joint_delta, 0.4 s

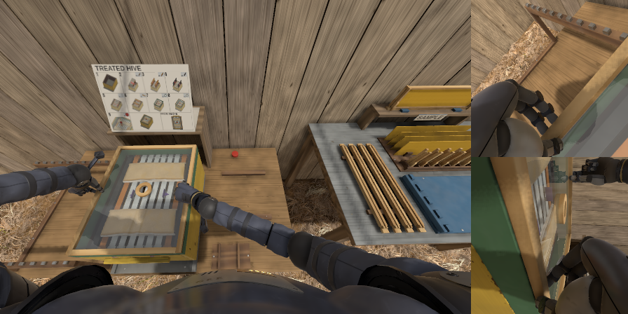R joints 19 -3 -68 73 -18 -25 -19, 450 212 316, 75 10 -65, -4 99 10, 4, tips 15 34 123, 16 61 127, 6 45 63, -10 43 56, -22 42 51. L joints 71 69 -121 76 48 -45 117, 442 605 319, 0 -8 -100, -27 -96 8, 13, tips 14 -35 125, 22 -66 125, 3 -61 125, -10 -43 56, -22 -41 51. Torso joints 875. Base. Head 0 54. Camera 124 1 1009, 58 0 -81, 0 -100 0

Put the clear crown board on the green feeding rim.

R500500501502500495499503t500498500i500503500m500499501r500500500l501499501 L498500500497499505496504t500503500i500497500m500498500r500500500l500500500 B500500500
